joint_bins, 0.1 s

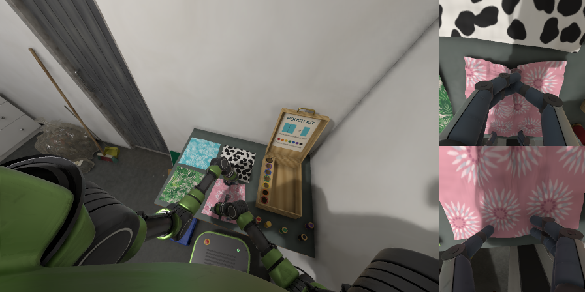R joints -44 -14 94 32 -52 125, 283 41 26, 0 0 -100, -8 -100 0, 60, tips 0 -39 146, 12 38 146, -12 38 146. L joints -17 7 74 40 -76 94, 472 28 41, 0 0 -100, -9 -100 0, 0, tips 0 5 140, 12 6 143, -12 1 142. Torso joints 779. Base. Camera 103 15 974, 56 12 -82, 22 -98 0

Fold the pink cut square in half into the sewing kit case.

129 130 126 127 126 129 121 128 128 128 128 128 128 128 128 128 128 128 128 128 128 128 0 128 128 128 128 128 128 128 128 128 128 128 128 128
